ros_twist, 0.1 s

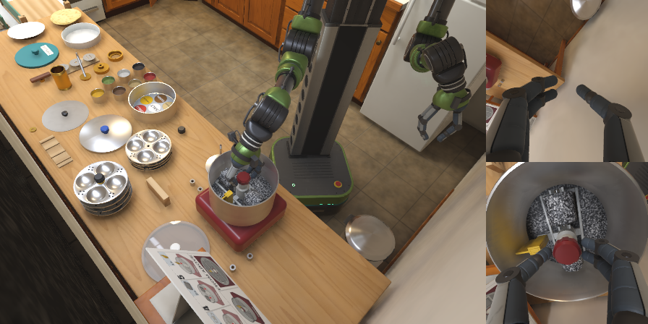R 665 -506 224, 0 1 -100, -57 82 1, 45, tips 0 -32 146, 12 30 146, -12 30 147. L 602 56 338, 33 -11 -94, 28 96 -1, 28, tips 0 23 146, 12 -23 147, -12 -22 146. Base. Camera 1250 -586 1064, -61 8 -79, 6 100 5

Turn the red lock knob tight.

right_twist: {linear: {x: 0.000, y: 0.000, z: 0.000}, angular: {x: 0.00, y: 0.00, z: 0.00}}
right_gripper: {position: 0.045}
right_thumb: {thumb_x: 0.000, thumb_y: 0.000, thumb_z: 0.000}
right_index: {index_x: 0.000, index_y: 0.000, index_z: 0.000}
right_middle: {middle_x: 0.000, middle_y: 0.000, middle_z: 0.000}
left_twist: {linear: {x: 0.003, y: -0.001, z: -0.001}, angular: {x: 0.00, y: 0.00, z: 0.00}}
left_gripper: {position: 0.028}
left_thumb: {thumb_x: 0.000, thumb_y: 0.000, thumb_z: 0.000}
left_index: {index_x: 0.000, index_y: 0.000, index_z: 0.000}
left_middle: {middle_x: 0.000, middle_y: 0.000, middle_z: 0.000}
cmd_vel: {linear: {x: 0.000, y: 0.000}, angular: {z: 0.00}}
